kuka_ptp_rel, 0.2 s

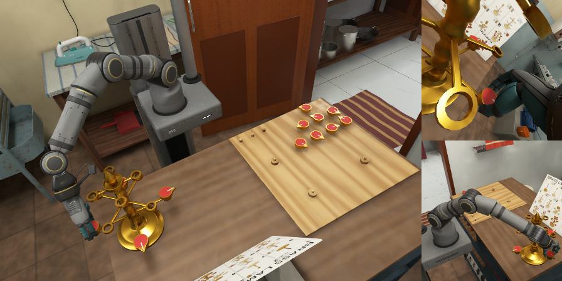R joints 57 49 8 70 33 43 -72, 472 -397 117, -1 0 -100, 100 -5 -1, 36, tips 12 14 104, 17 62 105, 4 63 106. Torso joints 592. Base. Camera 1013 -186 830, -66 24 -71, 44 89 -12

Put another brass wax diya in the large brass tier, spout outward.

GRIP(20.7)
SET_thumb({thumb_x 0.4, thumb_y -1.3, thumb_z 0.4})
